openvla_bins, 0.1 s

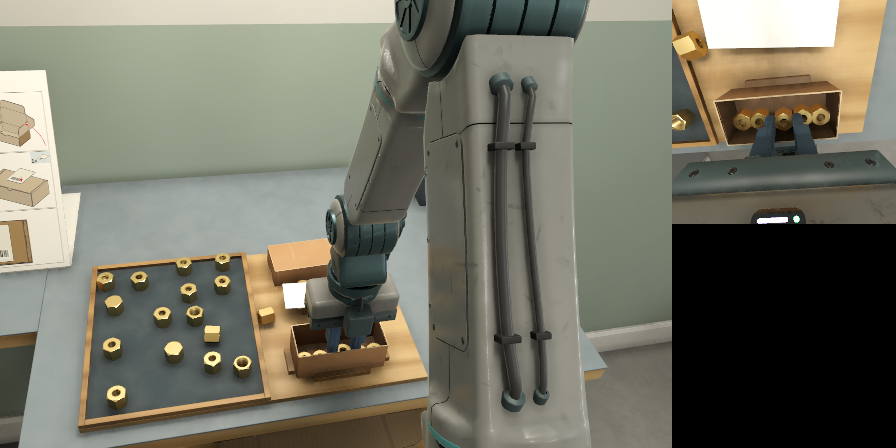R 11 170 829, -9 76 65, 97 -8 23, 21. Base. Camera 1509, 9 -76 -65

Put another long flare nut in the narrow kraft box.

128 128 128 128 128 128 72 128 128 128
